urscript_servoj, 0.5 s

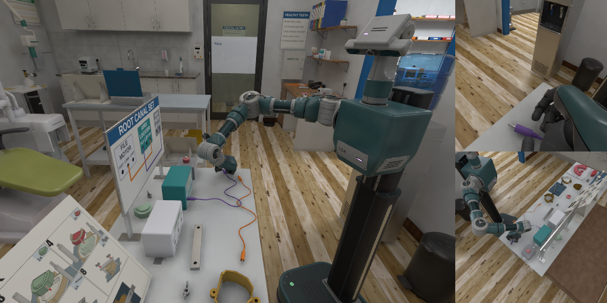R joints 88 48 -113 87 -88 112 45, 444 -350 869, 2 -47 -88, -100 -7 1, 14, tips 17 27 107, 17 67 108, 7 43 74, -10 40 66, -22 39 59. Torso joints 683. Base. Camera 716 559 1424, -27 -86 -43, -96 29 2
servoj([1.5321, 0.8333, -1.9646, 1.5133, -1.5284, 1.9461, 0.7804])
rq_move(219)
set_thumb([0.017, 0.027, 0.107])
set_index([0.017, 0.067, 0.108])
set_middle([0.007, 0.043, 0.074])
set_ring([-0.010, 0.040, 0.066])
set_little([-0.022, 0.039, 0.059])
set_torso([0.683])
set_base([0.000, 0.000, 0.0000])

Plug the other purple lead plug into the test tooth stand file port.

servoj([1.5385, 0.8162, -2.0508, 1.4811, -1.5088, 1.8623, 0.7764])
rq_move(218)
set_middle([0.007, 0.044, 0.073])
set_little([-0.021, 0.039, 0.059])
set_torso([0.680])
set_base([0.000, 0.000, 0.0001])
